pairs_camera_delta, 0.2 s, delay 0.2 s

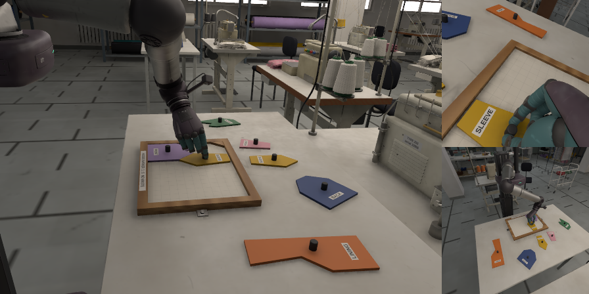R -47 16 935, 28 84 46, 27 39 -88, 3, tips 15 35 124, 16 61 126, 6 44 68, -9 40 61, -21 38 55. Base. Camera 427, 4 -91 -40

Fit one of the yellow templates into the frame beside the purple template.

position x=+0 y=+0 z=+0 grip=+11 thumb thumb_x=+0 thumb_y=-8 thumb_z=+0 index index_x=-1 index_y=+7 index_z=+0 middle middle_x=+0 middle_y=-1 middle_z=+3 ring ring_x=+0 ring_y=+0 ring_z=+2 little little_x=+1 little_y=+0 little_z=+2 | base forward=+0 left=+0 turn_left=+0.0
